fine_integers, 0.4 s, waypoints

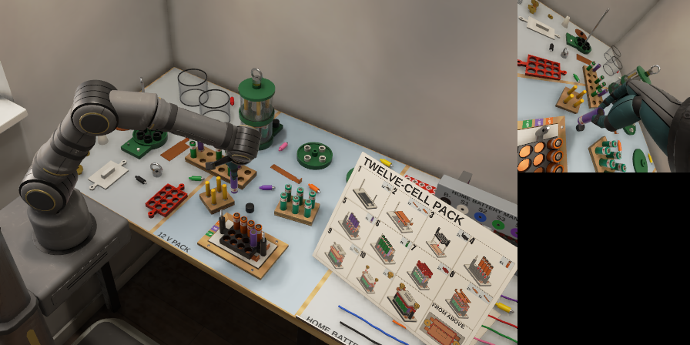R 392 -260 999, 0 0 -100, 71 71 0, 6, tips 13 28 104, 13 54 105, 6 38 53. Base. Camera -459 -913 2029, 60 40 -69, 56 -83 0
39178,-25996,99880,12045,28983,44,557,1316,2764,10404,1288,5354,10507,558,3807,5263,0,0,0

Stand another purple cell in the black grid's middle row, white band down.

33819,-33360,97982,12067,29002,-4,0,1394,3531,10205,1392,4586,10290,557,3810,5255,0,-1,-1
